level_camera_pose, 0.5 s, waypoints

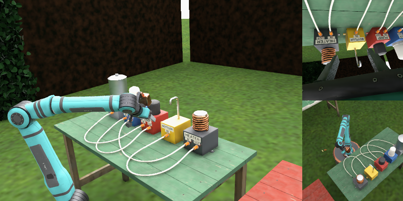R -63 599 1394, 37 67 65, -87 1 49, 70. Camera 882, -2 33 94, 100 7 0
R484650598537567565413501549070

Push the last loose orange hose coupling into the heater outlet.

R476643597533567566410500544070
